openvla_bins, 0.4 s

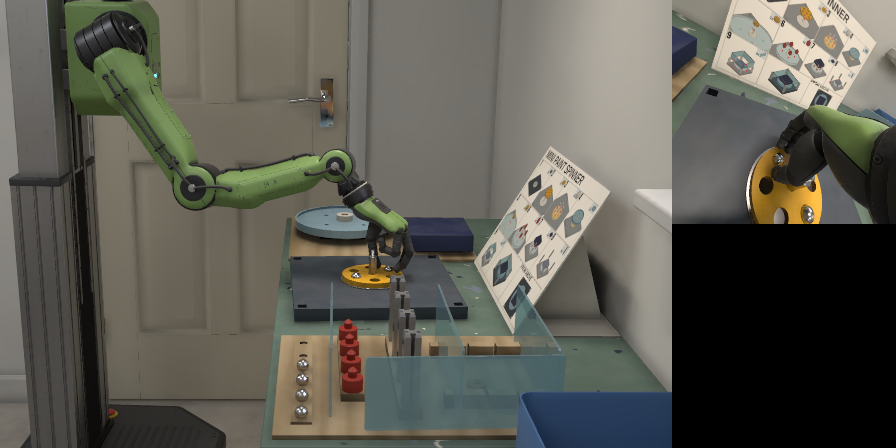R 105 79 1873, -1 96 26, 94 10 -33, 28, tips 15 25 125, 24 68 125, 7 68 126, -10 40 65. Base. Camera 627, 1 -96 -27

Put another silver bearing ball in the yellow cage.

129 114 123 128 130 128 74 128 128 128 128 128 128 128 128 128 128 128 128 128 128 128
